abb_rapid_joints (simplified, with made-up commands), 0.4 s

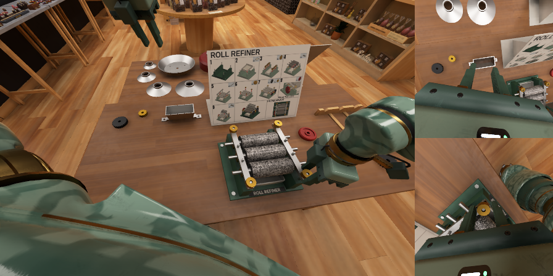R joints 89 47 -84 126 -133 114 126, 393 -175 941, -1 0 -100, -100 -8 1, 35. L joints 146 62 -120 100 131 -100 75, 521 372 1148, 34 0 -94, 17 -98 6, 35. Torso joints 295. Base. Camera 149 29 1320, 53 23 -82, 40 -92 0
T_ROB_R: MoveAbsJ [89.5,47.0,-84.2,125.5,-132.8,113.8,126.3], v10, fine, tool0;
T_ROB_R: g_MoveTo 35.5;
T_ROB_L: MoveAbsJ [146.0,62.5,-119.7,100.1,131.4,-99.5,75.0], v10, fine, tool0;
T_ROB_L: g_MoveTo 35.4;
Set_torso [295.5];
Set_base [0.0,0.0,0.0];

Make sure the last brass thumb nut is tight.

T_ROB_R: MoveAbsJ [91.4,46.7,-83.3,125.6,-131.4,115.2,125.1], v40, fine, tool0;
